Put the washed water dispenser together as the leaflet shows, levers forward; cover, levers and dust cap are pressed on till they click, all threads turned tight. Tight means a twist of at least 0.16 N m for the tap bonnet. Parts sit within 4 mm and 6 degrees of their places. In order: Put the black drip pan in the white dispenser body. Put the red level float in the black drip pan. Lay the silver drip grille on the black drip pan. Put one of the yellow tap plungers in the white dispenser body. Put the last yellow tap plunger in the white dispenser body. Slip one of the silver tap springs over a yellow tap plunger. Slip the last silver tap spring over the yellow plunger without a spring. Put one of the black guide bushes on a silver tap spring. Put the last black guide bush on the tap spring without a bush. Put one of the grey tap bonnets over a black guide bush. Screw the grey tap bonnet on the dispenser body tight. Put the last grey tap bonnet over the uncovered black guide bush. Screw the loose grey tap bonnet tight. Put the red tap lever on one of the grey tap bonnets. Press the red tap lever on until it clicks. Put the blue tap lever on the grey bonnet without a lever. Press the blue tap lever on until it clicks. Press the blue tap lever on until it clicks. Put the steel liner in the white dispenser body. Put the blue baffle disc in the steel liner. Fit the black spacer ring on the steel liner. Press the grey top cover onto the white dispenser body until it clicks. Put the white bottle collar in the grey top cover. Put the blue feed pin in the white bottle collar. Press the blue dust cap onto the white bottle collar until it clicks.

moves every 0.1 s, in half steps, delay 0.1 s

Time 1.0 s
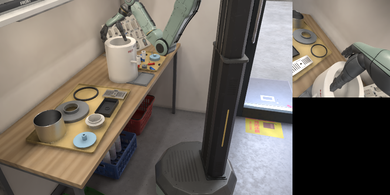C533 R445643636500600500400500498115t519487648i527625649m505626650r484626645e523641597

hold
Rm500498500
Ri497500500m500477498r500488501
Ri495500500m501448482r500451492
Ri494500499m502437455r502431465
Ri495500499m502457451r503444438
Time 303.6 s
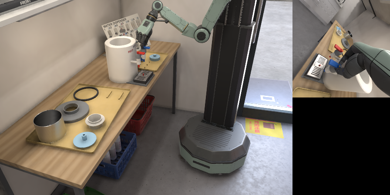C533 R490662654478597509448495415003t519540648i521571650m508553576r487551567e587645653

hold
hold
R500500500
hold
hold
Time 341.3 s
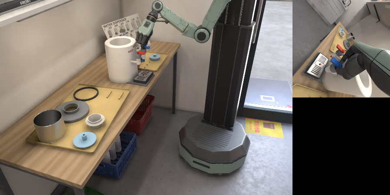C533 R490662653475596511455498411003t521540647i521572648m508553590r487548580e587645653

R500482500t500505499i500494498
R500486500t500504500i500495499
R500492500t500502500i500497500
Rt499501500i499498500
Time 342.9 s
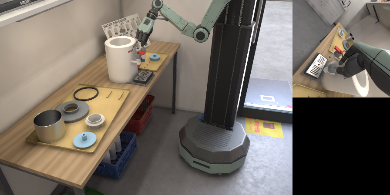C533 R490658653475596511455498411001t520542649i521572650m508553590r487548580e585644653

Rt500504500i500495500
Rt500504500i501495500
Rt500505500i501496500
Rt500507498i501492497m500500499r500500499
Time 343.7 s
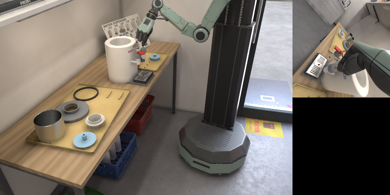C533 R490658653475596511455498411000t519549648i522562650m508553587r487549578e585644653

R500506500t500502499i500498499m500500496r500500497
Rt500503499i499500500r500501498
R500504500t500503499i499502501m500500502r500501501
Rt500506498i500498499r500500502
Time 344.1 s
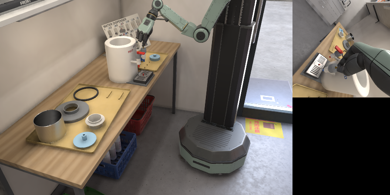C533 R490659653475596511455498411000t519546649i523561650m508553582r487549573e586645653

R500504500i501497499m500500501r500500501
Rt501507498i501495498
Rt501508498m500500501
R500502502r500500501
hold
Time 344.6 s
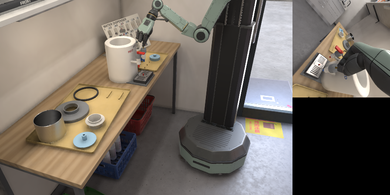C533 R490660653474596511455498411000t518547649i523559649m508553585r487549575e586645653

Rt502509498i501496499
hold
Rt502503500i499502501
Ri499503501m500500502r500499502
Rt502508498i500493498
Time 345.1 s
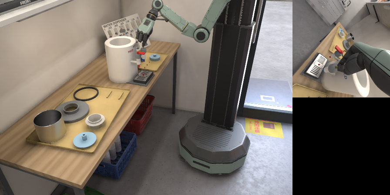C533 R490659653474596511455498411000t518549649i523561650m508553586r487549576e586645653

R500502500t502508498m500500501r500500501
R500490500t502503499i501497499
R500472500t502493500i499508501m500500502r500500501
R502456498504504500500t502486500i498516501m500500503r500500502
R506450496506506498500t501486500i497517501r500500502
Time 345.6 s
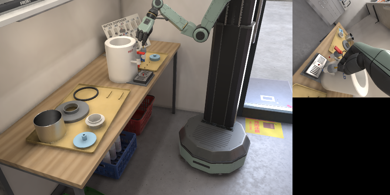C533 R490657653475596511455498411000t518548649i523563650m508553587r487549578e585644654

R518462486508508498500t500491500i499510499
R531480475510512496500
R549512461516520494500
R561542448522526491500
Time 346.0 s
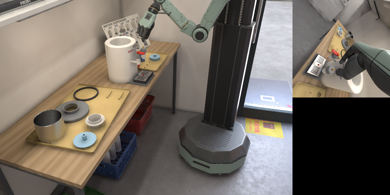C533 R494649651478596519449505414012t519535649i521578650m508553590r487549579e584644651

R567558444526530487500
R565564448526532485500
R561570450526534483500
R561574448526534481500
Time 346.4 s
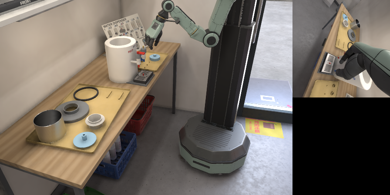C533 R509660640493592539432524431012t519534649i521578650m508553590r487549579e599649642

R561570450522530483500
R555560456516524486500
R545546467510518490500
R531532477506510494500
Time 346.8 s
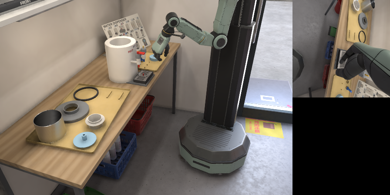C533 R523675630515583553423544454012t519534649i521578650m508553590r487549579e608651638

R518518488502504496500
R506506496
hold
R500500500
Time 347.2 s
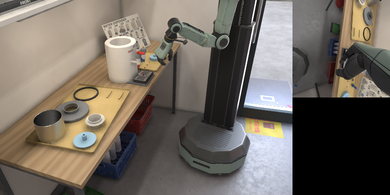C533 R528680627520581555422547459012t519534649i521578650m508553590r487549579e611651638

hold
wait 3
R520500495494510502500
R542502493490522504500
R552504495486530508500
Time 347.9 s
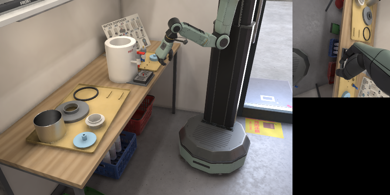C533 R529680626521582552420546460012t519534649i521578650m508553590r487549579e612651639

R550504493484532510500
R544504493488526506500
R534502495492518504500
R516502498
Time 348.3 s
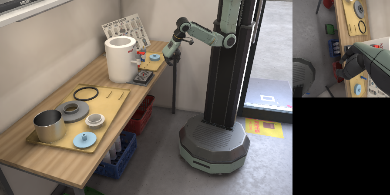C533 R541681624526589538411537475012t519534649i521578650m508553590r487549579e624652643

R504502500500502500500
hold
hold
B500500501
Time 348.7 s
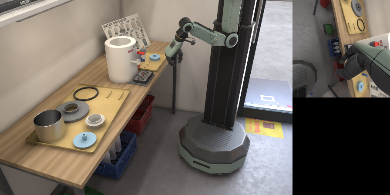C533 R543681624526589536409536478012t519534649i521578650m508553590r487549579e626651644

B500500507
B500500518
B500500530
R502498498 B500500541
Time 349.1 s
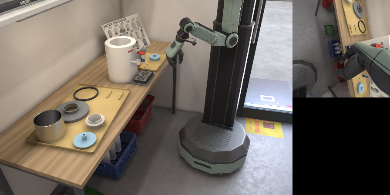C533 R544681621526589537410536476012t519534649i521578650m508553590r487549579e627651644

B500500550
R502500498 B500500556
B500500558
B500500557
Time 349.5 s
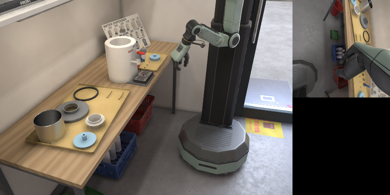C533 R552681607519589541415536461012t519534649i521578650m508553590r487549579e629651643

B500500553
B500500547
B500500539
R498500500 B500500528
